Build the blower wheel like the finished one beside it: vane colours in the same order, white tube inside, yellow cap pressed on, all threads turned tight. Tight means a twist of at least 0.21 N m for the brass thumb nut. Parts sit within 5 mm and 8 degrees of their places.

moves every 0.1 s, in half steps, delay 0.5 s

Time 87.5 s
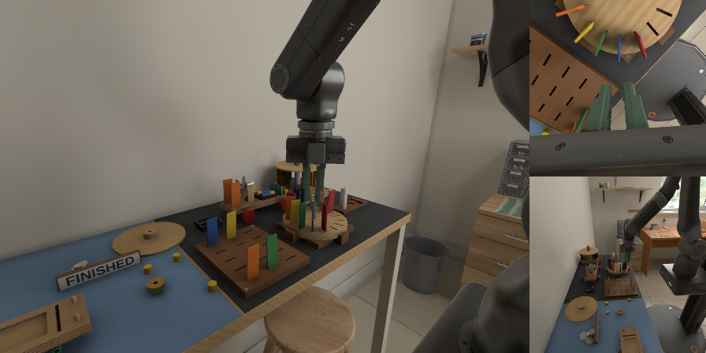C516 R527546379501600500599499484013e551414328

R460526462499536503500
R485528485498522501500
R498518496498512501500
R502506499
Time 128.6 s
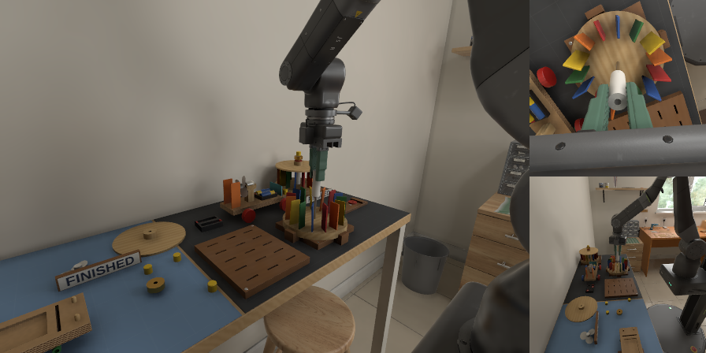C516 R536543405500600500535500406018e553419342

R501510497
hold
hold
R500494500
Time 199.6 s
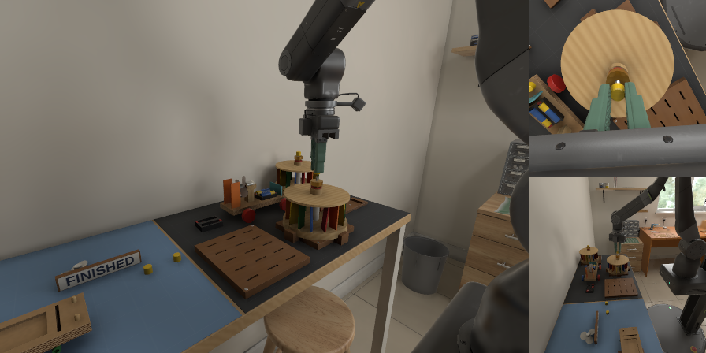C516 R535537405500600500518500402015e555417338

R501508497
hold
hold
hold
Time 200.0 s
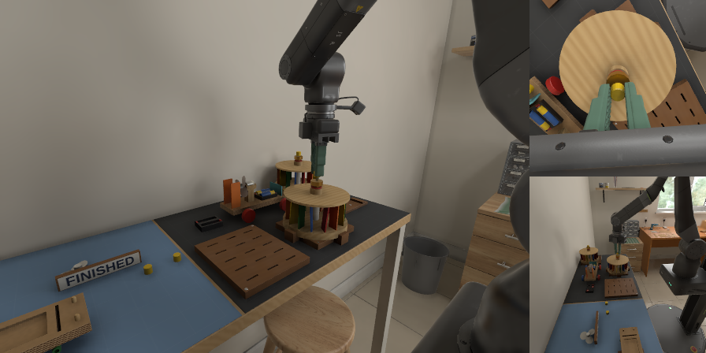C516 R536539405500600500518500402015e554418340

hold
R501500497500500500510
hold
hold
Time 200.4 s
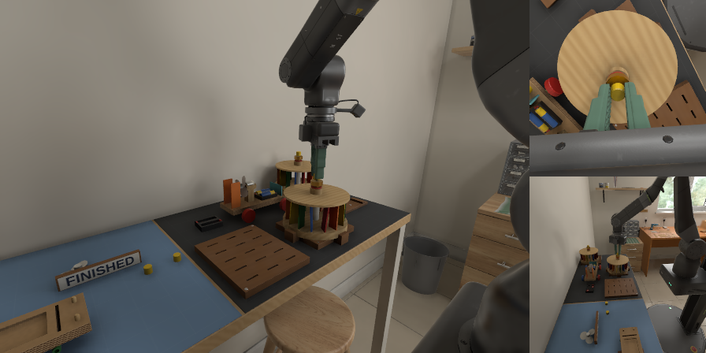C516 R536540405500600500518500402015e554418340

hold
hold
R500490500
R500482500
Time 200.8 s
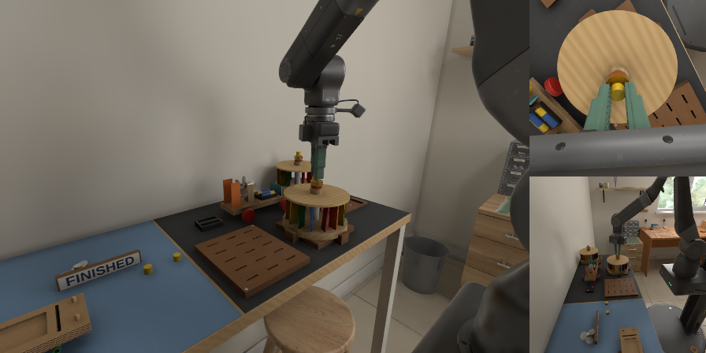C516 R536540405500600500518500402017e554418340

R499480498
R499482498
hold
R501496497
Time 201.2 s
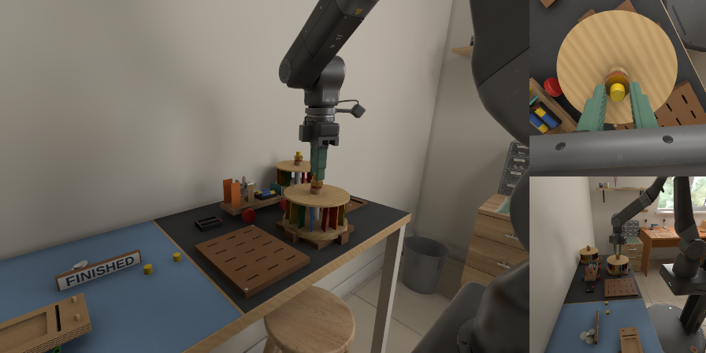C516 R536541405500600500518500402025e554418340

R501498497500500500475
hold
hold
hold
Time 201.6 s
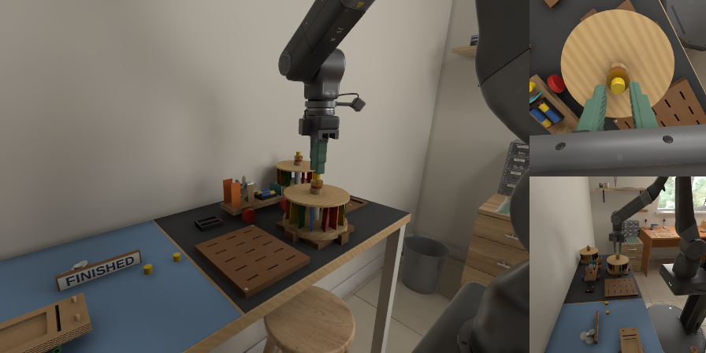C516 R535537405500600500518500402025e555417339

hold
R502504499
R502510499
R499516498
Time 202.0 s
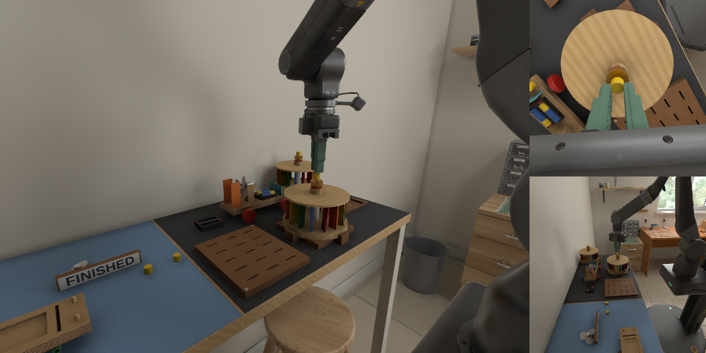C516 R535537405500600500518500402002e555417338

R499518498
R501522497
R501528497
R499530498
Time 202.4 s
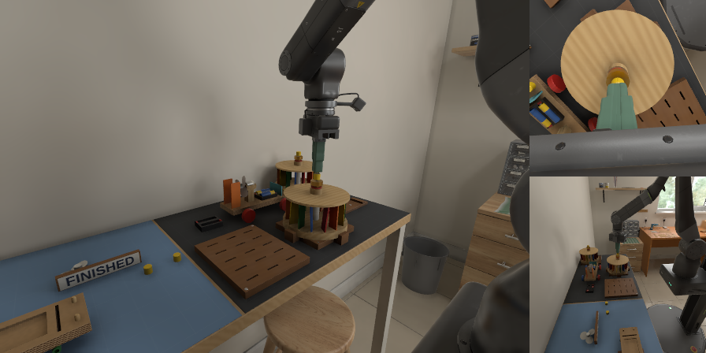C516 R535537405500600500518500402000e555417338

hold
hold
hold
R501514497
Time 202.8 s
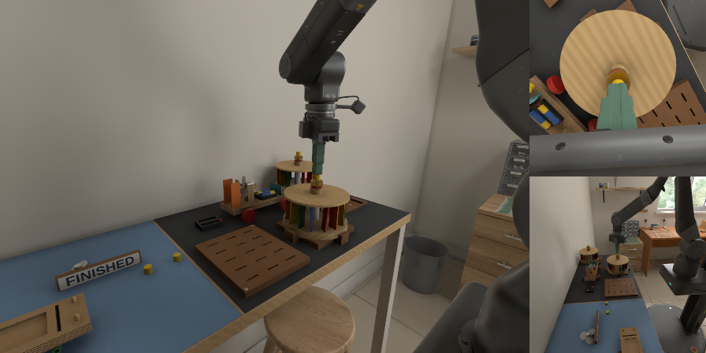C516 R535539405500600501518501402000e554418340

R501498497498500501515
R501470497
R503438496500500500540
R510408485502500499540
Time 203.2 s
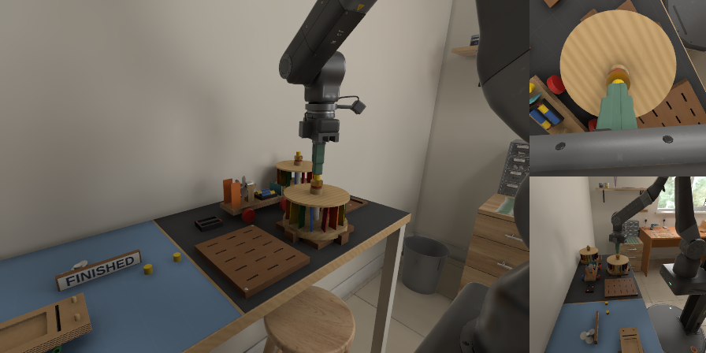C516 R535539405500600501518501402000e554418340

R522394473500500500540
R534394457500500500540
R542408451500500500540
R536434456500500500539
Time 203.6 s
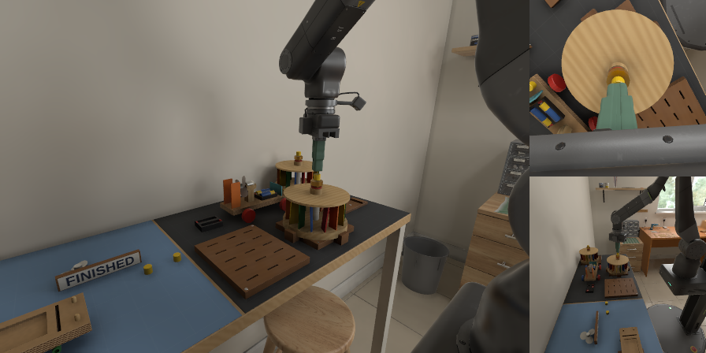C516 R535535405500600500518500402000e555417338

R524460472
R510482488
R503494496
hold
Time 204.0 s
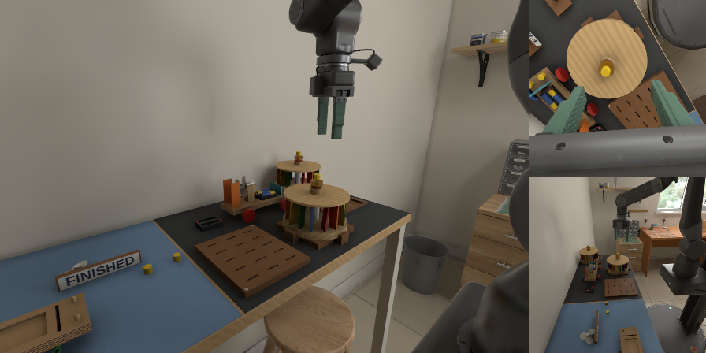C516 R541513399500600500518500402082e564411323

hold
hold
hold
hold
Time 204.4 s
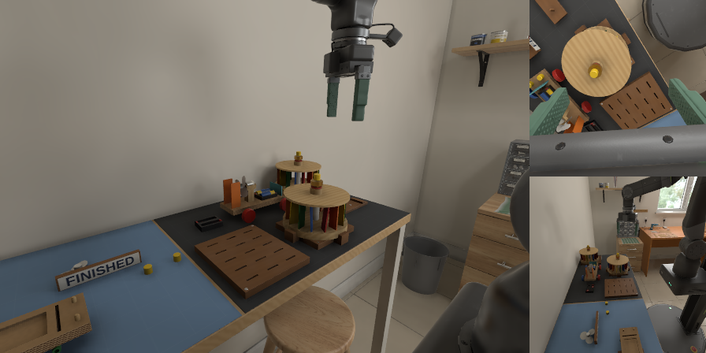C516 R545505394500600500518500402110e570409313

hold
hold
hold
hold
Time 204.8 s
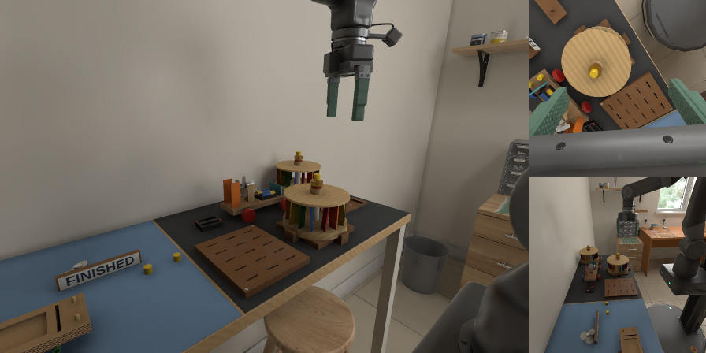C516 R545505394500600500518500402110e570409313

hold
hold
hold
hold
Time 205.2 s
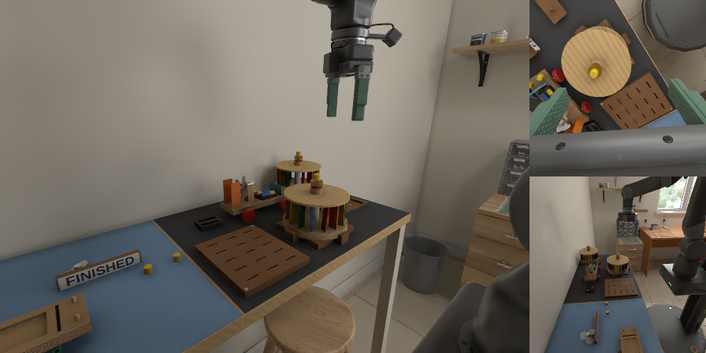C516 R545505394500600500518500402110e570409313

hold
hold
hold
hold
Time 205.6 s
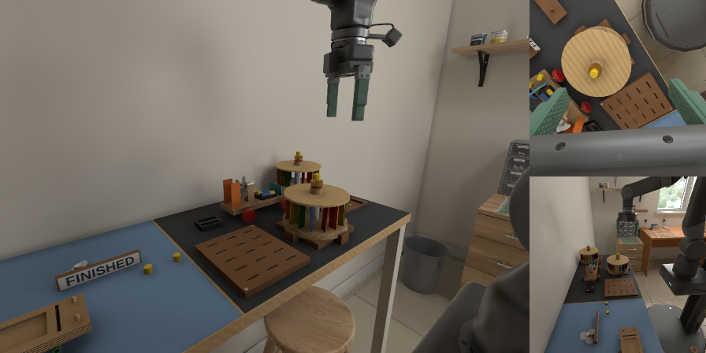C516 R545505394500600500518500402110e570409313

done
